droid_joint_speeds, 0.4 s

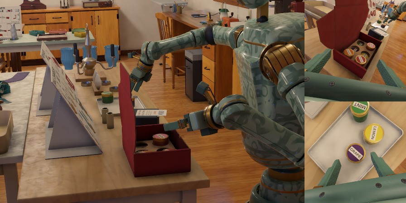R joints 92 78 -91 100 84 -74 -103, 545 -505 81, 42 -21 -88, -44 -90 0, 72. L joints -13 42 40 134 -97 80 -64, 390 294 184, 55 -75 -36, -81 -59 -1, 110. Torso joints 252. Base. Camera 513 1667 630, -2 -96 -27, -100 3 -3

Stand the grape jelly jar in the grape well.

[-0.05, -0.15, -0.15, -0.26, -0.12, 0.28, -0.10, 0.35, 0.00, 0.00, 0.02, 0.01, 0.01, 0.01, 0.01, 0.00, -0.005, 0.000, 0.000, 0.000]
